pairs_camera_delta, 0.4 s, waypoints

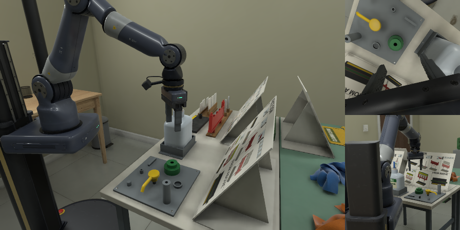R 2 28 665, 0 93 37, -36 -34 87, 72. Camera 450, 0 -93 -35

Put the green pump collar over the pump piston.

position x=-4 y=+119 z=+18 rotation rx=-0.3 ry=-26.5 rz=-10.3
